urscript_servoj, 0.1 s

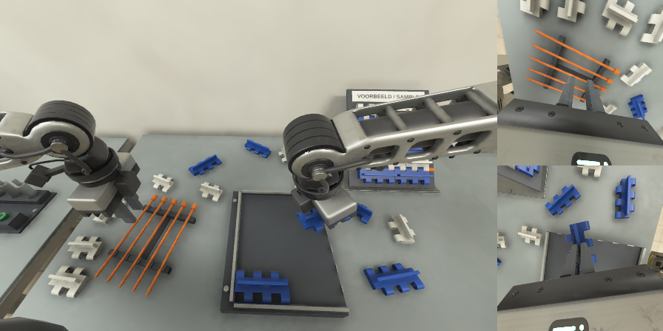R joints 100 21 -104 121 -96 99 -20, 351 -104 117, 21 -36 -91, -87 -49 -1, 5. L joints 78 83 -83 137 -95 87 -28, 291 294 97, 0 0 -100, 99 14 0, 21. Torso joints 436. Base. Head 10 45. Camera 120 14 452, 70 12 -71, 17 -99 0
servoj([1.7421, 0.3634, -1.8126, 2.1172, -1.6768, 1.7318, -0.3500]) # right
rq_move(244) # right
servoj([1.3529, 1.4488, -1.4463, 2.3891, -1.6561, 1.5230, -0.4925]) # left
rq_move(207) # left
set_torso([0.436])
set_base([0.000, 0.000, 0.0000])
set_head([0.1707, 0.7839])

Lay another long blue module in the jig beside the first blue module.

servoj([1.7708, 0.2959, -1.8415, 2.2013, -1.5612, 1.7100, -0.0619]) # right
rq_move(255) # right
servoj([1.3181, 1.6509, -1.4765, 2.3825, -1.6741, 1.4465, -0.6944]) # left
set_torso([0.439])
set_base([0.000, 0.000, 0.0001])
